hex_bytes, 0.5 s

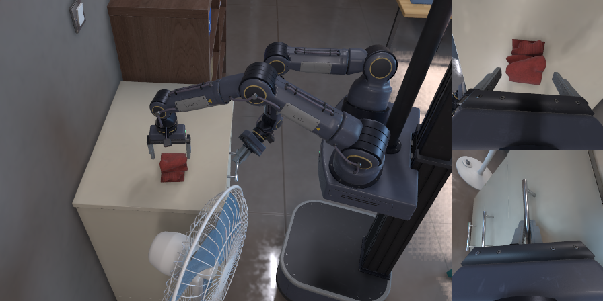R 50 1239 1119, -65 46 -61, -61 -79 4, 12. L -183 1023 952, 0 100 0, -100 0 -4, 110. Base. Camera 1323, 0 73 69, 100 0 0

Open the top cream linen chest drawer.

A79502509800800800FF67D57AFA9B8008008000008017FF801
